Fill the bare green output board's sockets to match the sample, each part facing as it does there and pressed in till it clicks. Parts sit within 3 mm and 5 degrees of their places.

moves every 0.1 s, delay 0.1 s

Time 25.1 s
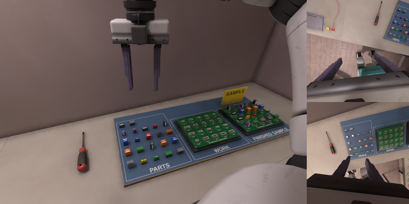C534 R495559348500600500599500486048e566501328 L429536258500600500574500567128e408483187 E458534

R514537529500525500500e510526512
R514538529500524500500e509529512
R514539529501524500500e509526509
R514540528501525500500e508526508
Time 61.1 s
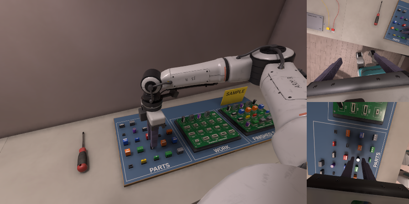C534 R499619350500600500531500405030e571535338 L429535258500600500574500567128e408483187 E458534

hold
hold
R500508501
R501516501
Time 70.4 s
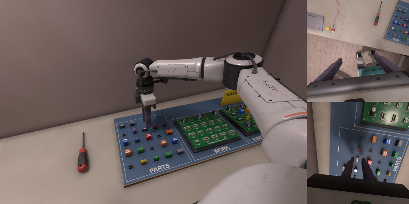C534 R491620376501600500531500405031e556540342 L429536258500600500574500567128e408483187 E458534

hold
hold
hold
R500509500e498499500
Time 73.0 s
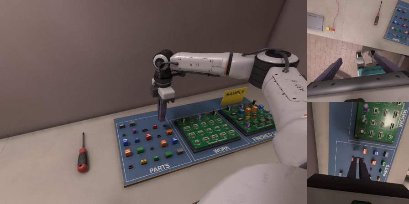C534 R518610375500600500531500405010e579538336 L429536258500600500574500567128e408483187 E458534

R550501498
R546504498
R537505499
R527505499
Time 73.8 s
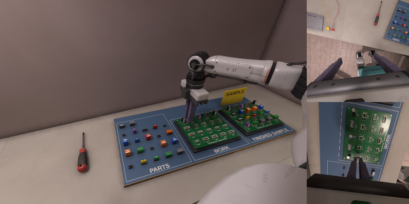C534 R539612374500600500531500405010e596541326 L429536258500600500574500567128e408483187 E458534

R500510500
R500519500
R500519500
R500514500
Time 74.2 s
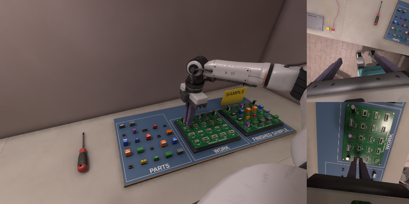C534 R539618374500600500531500405010e596542326 L429536258500600500574500567128e408483187 E458534

R500510500
R500508500
R501511500
R502515500
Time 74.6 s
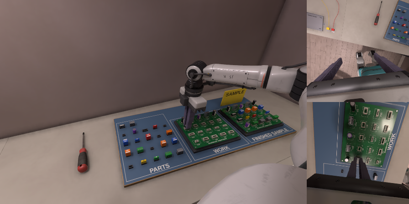C534 R539621375500600500531500405010e595542327 L429536258500600500574500567128e408483188 E458534

R501518500
R500522500499500500500
R498520499
R497518498
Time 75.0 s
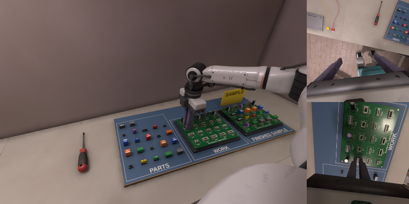C534 R539622376500600501531501405010e595542328 L429536258500600500574500567128e408483188 E458534

R498518499
R499517499
R500510499
R500503500
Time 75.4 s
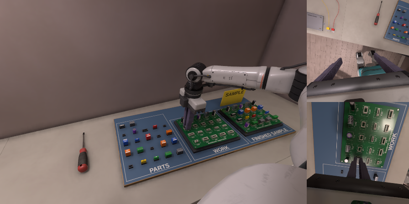C534 R539622375500600500530500405010e595542327 L429536258500600500574500567128e408483187 E458534

R500500500
R500499500
hold
hold
R500498500500500500520
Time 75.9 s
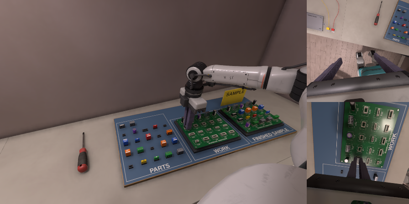C534 R539622374500600500531500405010e595542326 L429536258500600500574500567128e408483187 E458534

hold
hold
hold
hold
hold
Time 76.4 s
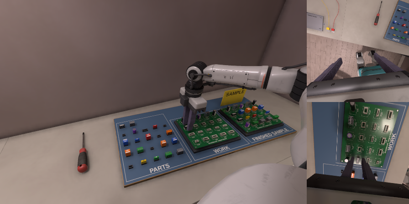C534 R539621374500600500531500405030e595542326 L429536258500600500574500567128e408483187 E458534

hold
R500497500
R498491498
R493484493
R486481486
R475491475
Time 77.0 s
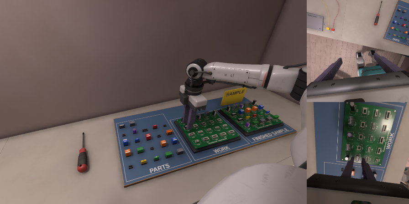C534 R537616372500600500531500405030e596541326 L429536258500600500574500567128e408483187 E458534

R467505467
R470513469e490497507 Le501500500
R477514477
R488508487
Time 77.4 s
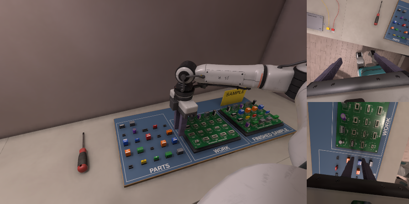C534 R525618360501600500531500405030e592540329 L429536258500600500574500567128e408483187 E458534

R497504495
hold
hold
R500508500
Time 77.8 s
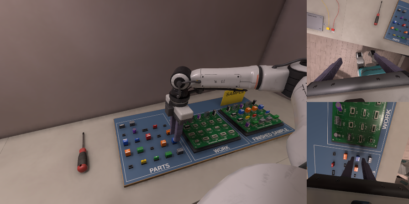C534 R523619358500600500531500405030e591541329 L429536258500600500574500567128e408483187 E458534

R500516500
R500516500
R500512500
R500506500
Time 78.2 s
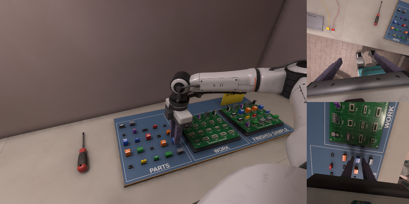C534 R523625358500600500531500405030e590542330 L429536258500600500574500567128e408483187 E458534

R500502500
hold
R500500500500500501470
hold
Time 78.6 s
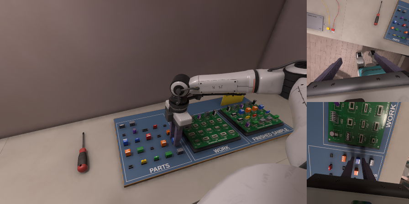C534 R523626358500600500531500405030e591542329 L429536258500600500574500567128e408483187 E458534

R500500500500500500500
hold
hold
hold
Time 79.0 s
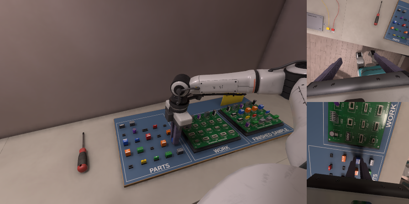C534 R523626358500600500531500405015e591542330 L429536258500600500574500567128e408483187 E458534

R500497500
R500491500
R502482502
R506472505
R514471510
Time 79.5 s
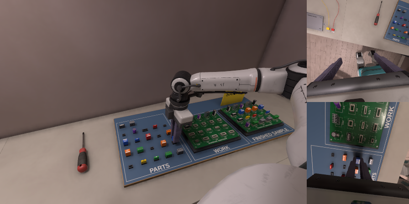C534 R523620358500600500531500405015e592541328 L429536258500600500574500567128e408483187 E458534

R522478516
R529485522
R535489527
R536494528
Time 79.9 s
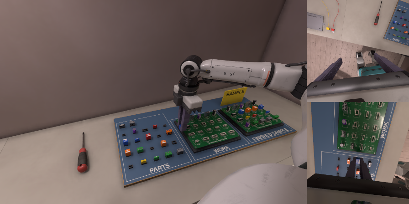C534 R534611366499600500531500405015e598541324 L429536258500600500574500567128e408483187 E458534

R534499525
R528502521
R520503515
R511503509
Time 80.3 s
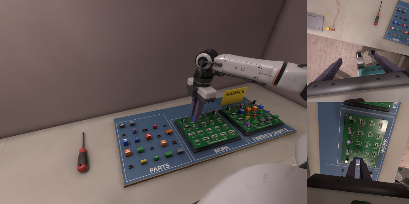C534 R548611376499600500531500405015e600542322 L429536258500600500574500567128e408483187 E458534

R504501504
hold
hold
hold
